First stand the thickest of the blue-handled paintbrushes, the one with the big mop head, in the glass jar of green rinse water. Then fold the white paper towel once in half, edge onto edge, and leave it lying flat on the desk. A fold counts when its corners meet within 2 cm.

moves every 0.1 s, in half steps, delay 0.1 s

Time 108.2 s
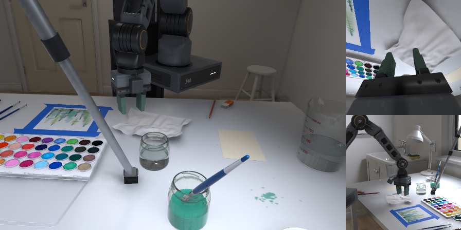C526 R475576415499600500587501549039e492463469

R503498500500502500500
R516490505500518500500
R530482510500534500500
R533482511500536500500
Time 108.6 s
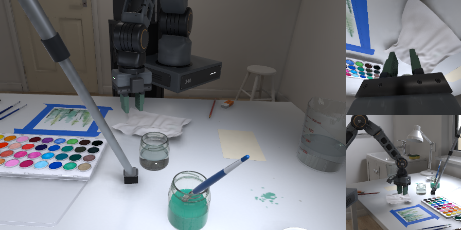C526 R477575416499600500590500544030e493462470

R527486510499530498500
R519490506500522497500
R512492503502516499500
R506496501
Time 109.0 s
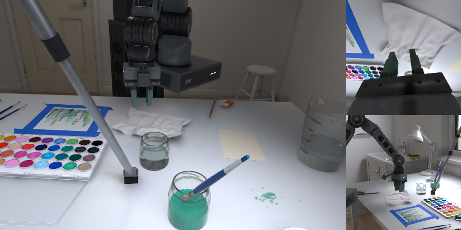C526 R483571418500600500598500521030e497459473

hold
R500500500
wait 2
R519504496500510500492
R540506490500520500500
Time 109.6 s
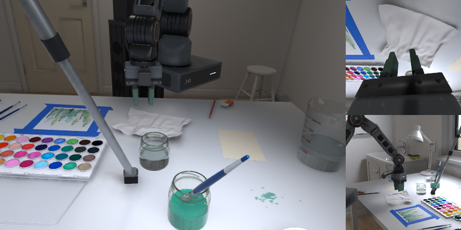C526 R484571418500600500598500519030e497459473

R561510482500530500500
R573512478500538500500
R575514480500538500500
R569514482499534498500
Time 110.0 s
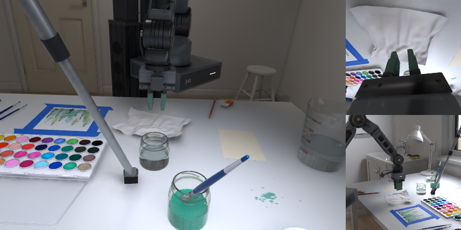C526 R498573414500600501600501494022e504461469

R560522483499528498500
R552530487500520500500
R542530489500512500500
R530522493499508498500
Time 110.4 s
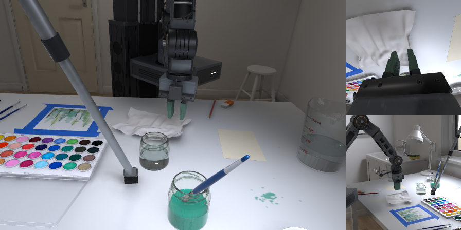C526 R509578410499600501597501477022e508464465

R515512497
hold
hold
hold
